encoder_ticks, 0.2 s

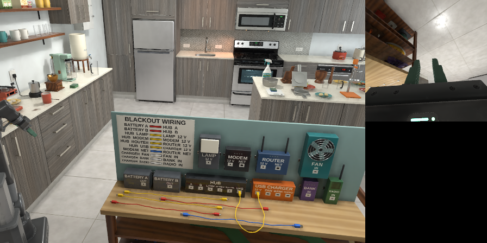R joints -9 2 91 -29 77 73, 444 -105 255, 25 -44 -86, 86 50 0, 25. Torso joints 313. Base. Camera -1229 -373 983, 85 -35 -40, -37 -93 2
1949,2072,3082,1720,2923,2875,25,313,0,0,2048

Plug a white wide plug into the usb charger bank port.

1949,2073,3081,1720,2923,2875,25,313,15,13,2027
